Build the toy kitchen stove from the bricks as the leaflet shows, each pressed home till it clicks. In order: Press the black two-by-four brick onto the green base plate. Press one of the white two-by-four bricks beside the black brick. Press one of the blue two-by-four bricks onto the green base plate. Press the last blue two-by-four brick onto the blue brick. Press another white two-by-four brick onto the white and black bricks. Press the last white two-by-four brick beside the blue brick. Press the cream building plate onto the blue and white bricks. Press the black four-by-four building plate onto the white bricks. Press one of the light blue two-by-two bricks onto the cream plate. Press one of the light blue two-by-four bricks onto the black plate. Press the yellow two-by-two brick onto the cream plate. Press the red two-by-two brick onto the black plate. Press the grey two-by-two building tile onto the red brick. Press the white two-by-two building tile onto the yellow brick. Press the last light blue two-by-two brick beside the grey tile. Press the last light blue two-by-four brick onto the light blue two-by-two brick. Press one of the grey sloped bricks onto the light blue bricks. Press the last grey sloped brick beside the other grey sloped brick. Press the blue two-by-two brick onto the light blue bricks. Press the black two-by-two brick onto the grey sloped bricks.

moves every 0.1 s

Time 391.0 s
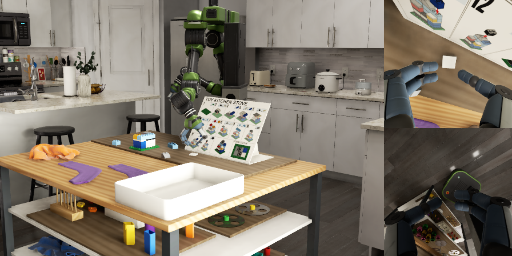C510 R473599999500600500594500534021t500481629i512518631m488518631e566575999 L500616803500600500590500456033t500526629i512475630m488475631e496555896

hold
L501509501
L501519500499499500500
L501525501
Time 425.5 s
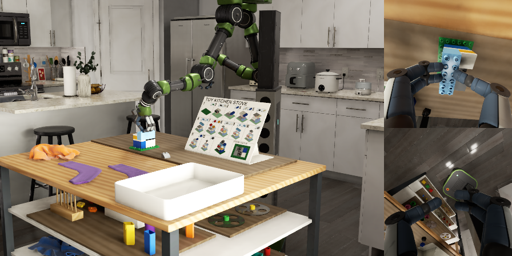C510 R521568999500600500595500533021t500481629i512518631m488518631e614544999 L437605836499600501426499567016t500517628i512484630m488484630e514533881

L502482501i500498500m500498500
L502477501t500501500
L501477500t500501501
L501482500i500499501
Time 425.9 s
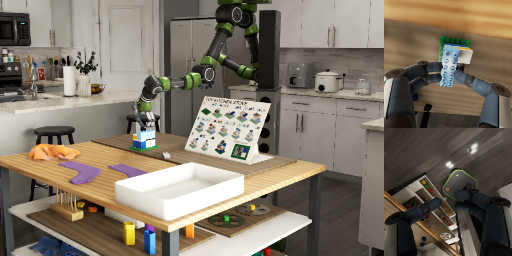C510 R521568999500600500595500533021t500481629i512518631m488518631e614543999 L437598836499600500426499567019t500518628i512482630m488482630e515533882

L500487500
L501490501t500501501
L501492501
L502494501
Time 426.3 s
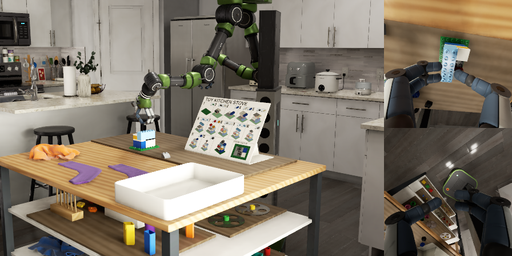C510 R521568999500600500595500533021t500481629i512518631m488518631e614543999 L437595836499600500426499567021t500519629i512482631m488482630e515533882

hold
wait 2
Lm500499501
Lt500507507i500493506m500493507
Lt500524516i500477515m500477516
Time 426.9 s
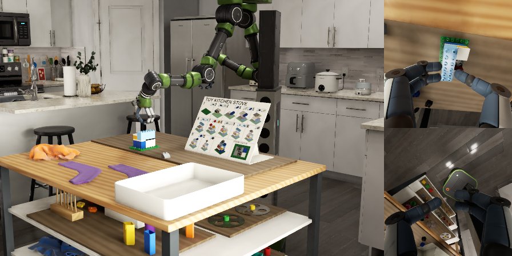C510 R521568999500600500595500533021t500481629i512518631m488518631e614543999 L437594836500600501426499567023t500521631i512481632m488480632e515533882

Lt500543517i500457517m500457517
Lt500545510i500452510m500452509
hold
Lt500514499i500483498
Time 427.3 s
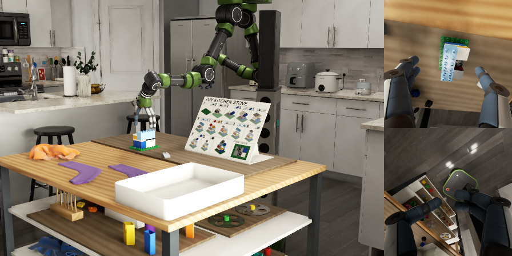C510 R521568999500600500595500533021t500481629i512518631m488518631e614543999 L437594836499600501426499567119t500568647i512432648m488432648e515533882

Lt500508498i500494498
hold
L501498500t500498499i500503499m500504499
L502496495501496500500t500489500i500512500m500512500
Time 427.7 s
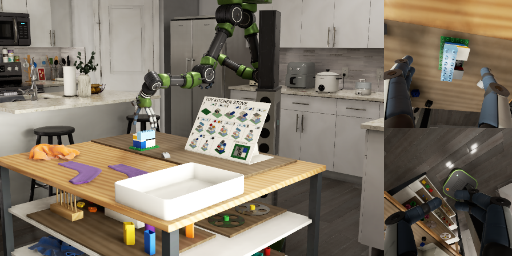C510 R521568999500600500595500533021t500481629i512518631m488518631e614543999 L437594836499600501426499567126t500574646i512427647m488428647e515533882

L503493488501492500500t500488500i500512500
L506491478502485500500t500489500i500512500m500511500
L508492470502480500500t500489500i500511500m500511500
L511496465502477498500t500489500i500511500m500511500
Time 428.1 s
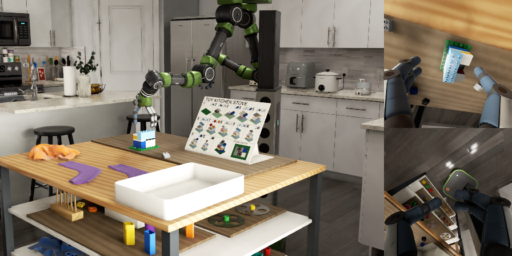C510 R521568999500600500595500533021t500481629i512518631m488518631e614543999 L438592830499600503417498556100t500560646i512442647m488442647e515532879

L513501463502476497500t500489500i500511500m500511500
L514506463501476496500t500489500i500511500m500511500
L514510464501476496500t500489500i500512500m500511500
L516513465501476496500t500489500i500512500m500512500
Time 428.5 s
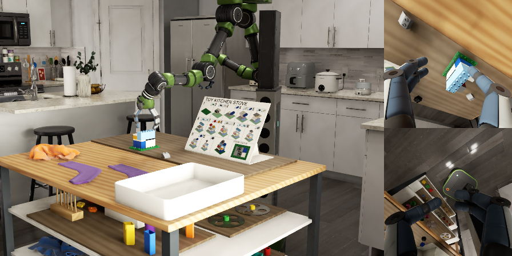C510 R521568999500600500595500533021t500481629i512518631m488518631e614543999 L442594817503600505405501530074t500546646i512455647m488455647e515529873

L517515466501476496500t500489500i500512500m500512500
L520516468500476496500t500489500i500510500m500511500
L522516469499476497500t500496499i500503499m500503499
L523517470499476497500t500497500i500503500m500503500
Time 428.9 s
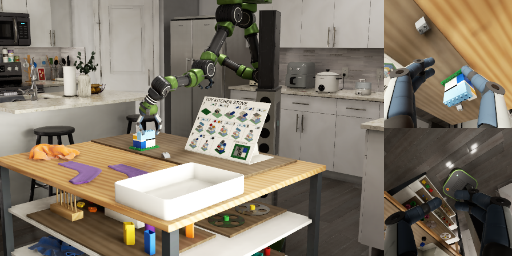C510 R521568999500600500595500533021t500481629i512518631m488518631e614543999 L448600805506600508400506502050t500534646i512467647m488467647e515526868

L523517470500476497500t500497499i500503499m500503499
L524518471501476496500t500491498i500507499m500507499
L524518472502476496500t500498500i500501500m500501500
L526517477499476498500t500494499i500504500m500504500
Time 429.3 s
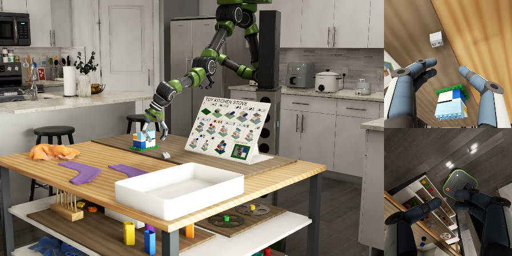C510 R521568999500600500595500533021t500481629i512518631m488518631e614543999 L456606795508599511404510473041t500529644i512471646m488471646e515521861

L527515483496477500500t500503501i500498501m500498501
L526513492493481502500
L522508499492486504500
L515504503493491504500
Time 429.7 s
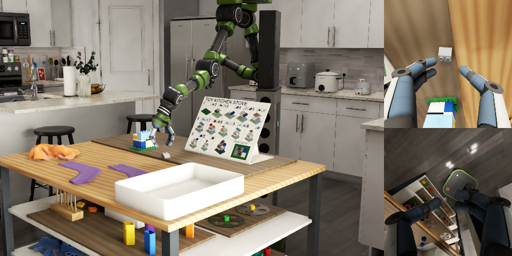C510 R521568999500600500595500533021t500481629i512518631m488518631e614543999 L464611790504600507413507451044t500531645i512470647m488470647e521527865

L510502503495495503500
hold
hold
hold
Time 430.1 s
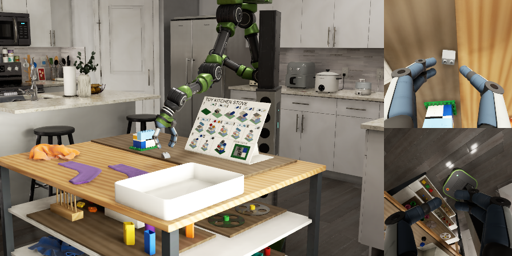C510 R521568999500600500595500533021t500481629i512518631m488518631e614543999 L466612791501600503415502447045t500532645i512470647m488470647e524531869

hold
hold
hold
hold
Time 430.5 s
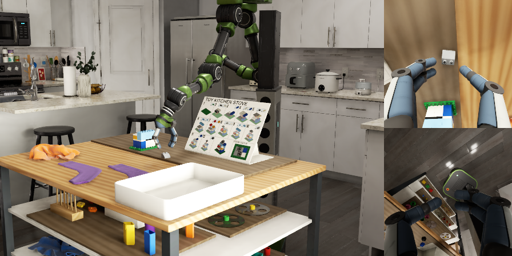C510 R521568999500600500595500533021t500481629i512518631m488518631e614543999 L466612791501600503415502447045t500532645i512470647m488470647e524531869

hold
L501499501
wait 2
L502509500499499500500
L503518500
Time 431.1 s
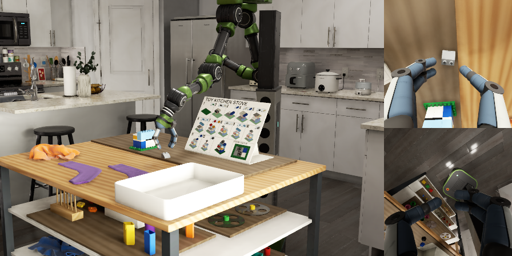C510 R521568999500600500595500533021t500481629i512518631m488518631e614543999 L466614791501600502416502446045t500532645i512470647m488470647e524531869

L504524500
L503523500500499500500
L502518500
L501513501t500496500i500504500m500504500
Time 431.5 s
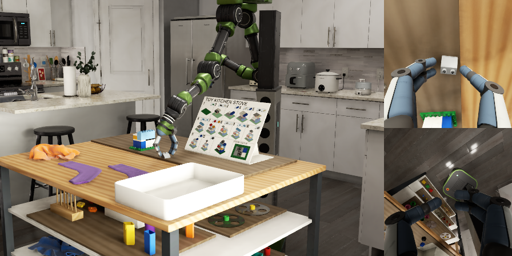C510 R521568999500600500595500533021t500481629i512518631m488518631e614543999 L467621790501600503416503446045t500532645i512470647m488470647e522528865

L501507501t500495500i500505500m500505500
L501503501i500505500m500505500
Lt500495500i500505500m500505500
Lt500495500i500505500m500505500
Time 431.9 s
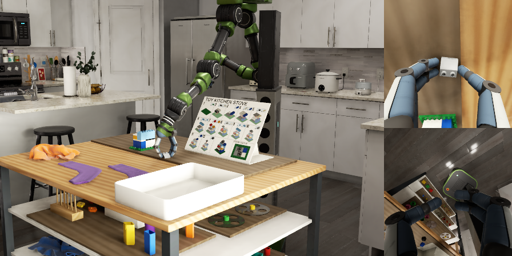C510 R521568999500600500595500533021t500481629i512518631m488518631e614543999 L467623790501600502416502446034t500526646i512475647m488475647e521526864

Lt500500501i500505500m500505500
Lt500501500i500505500m500505500
Li500505500m500505500
L501499501i500505500m500506500
Li500506500m500500499
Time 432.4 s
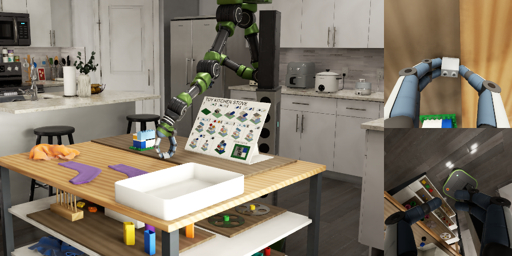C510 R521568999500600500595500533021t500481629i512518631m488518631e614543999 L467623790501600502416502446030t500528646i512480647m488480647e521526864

Lt500490497i500505498m500505498
Lt500480493i500511495m500511495
Lt500474490i500516493m500517494
Lt500476491i500517493m500518494
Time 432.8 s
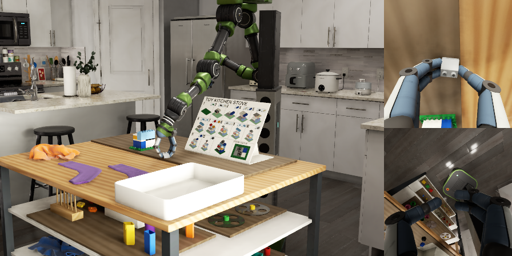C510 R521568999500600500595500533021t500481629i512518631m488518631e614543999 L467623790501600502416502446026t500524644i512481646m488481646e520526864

L502498501t500478492i500518493m500518493
L502494501
L501488501
L501479500
